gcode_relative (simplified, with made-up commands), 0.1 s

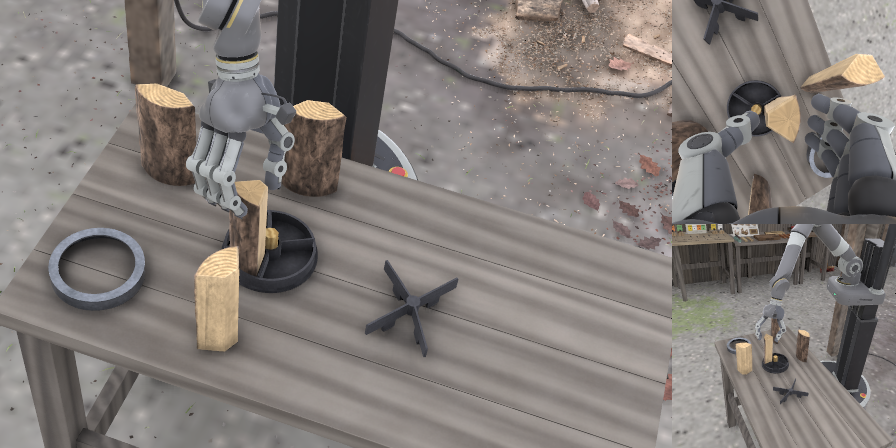R 591 309 187, 23 31 -92, 96 -20 17, 66, tips 0 -46 176, 30 44 179, 0 44 178, -30 44 178. Camera 1458 968 1369, -57 -33 -75, -58 81 8

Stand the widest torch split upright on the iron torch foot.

G91 G1 X-0.7 Y-4.4 Z22.8 A-0.4 B-1.0 C0.5 S67.4
